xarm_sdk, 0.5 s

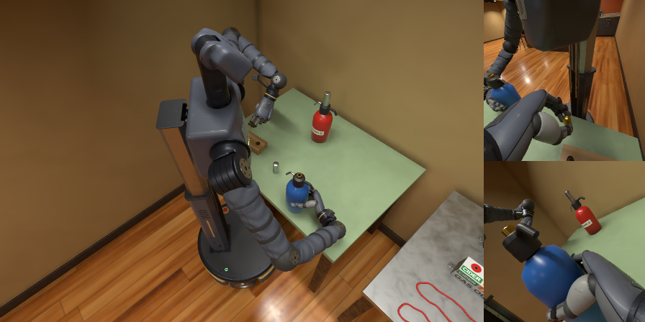R 317 -70 861, -87 47 -17, 46 88 8, 96, tips 16 -6 124, 21 110 123, 4 99 126, -12 98 122, -27 97 106. L 152 262 1003, -49 12 -86, 24 97 0, 11, tips 15 -35 124, 23 -61 125, 6 -59 125, -10 -42 56, -22 -42 51. Base. Camera 140 -681 1933, -4 61 -79, 99 -5 -9
right.set_servo_cartesian([316.8, -69.9, 860.6, 154.5, -79.2, 177.5])
right.set_gripper_position(846)
right.move_thumb(15.8, -6.2, 123.8)
right.move_index(21.3, 109.7, 122.6)
right.move_middle(3.9, 99.0, 125.6)
right.move_ring(-12.3, 97.7, 122.0)
right.move_little(-27.4, 96.9, 106.2)
left.set_servo_cartesian([152.5, 262.2, 1002.9, 179.9, -30.5, 166.0])
left.set_gripper_position(96)
left.move_thumb(15.2, -34.6, 124.4)
left.move_index(23.4, -61.5, 125.1)
left.move_middle(5.8, -59.4, 125.1)
left.move_ring(-10.4, -41.9, 56.2)
left.move_little(-22.0, -41.9, 51.0)
base.move(0.0, 0.0, 0.0)

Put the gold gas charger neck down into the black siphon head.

right.set_servo_cartesian([316.2, -70.1, 860.5, 154.3, -79.0, 177.7])
right.set_gripper_position(716)
right.move_thumb(14.2, 21.8, 124.6)
right.move_index(21.2, 99.0, 126.4)
right.move_middle(4.0, 87.5, 125.7)
right.move_ring(-12.1, 91.4, 122.7)
right.move_little(-27.7, 97.9, 106.0)
left.set_servo_cartesian([203.2, 162.4, 1048.6, 180.3, -30.4, 175.7])
left.set_gripper_position(0)
left.move_thumb(15.5, -46.3, 120.5)
left.move_index(22.4, -55.8, 123.3)
left.move_middle(5.7, -53.5, 122.3)
left.move_ring(-10.5, -41.8, 56.4)
left.move_little(-21.5, -42.0, 50.9)
base.move(-0.3, 0.0, 0.0)
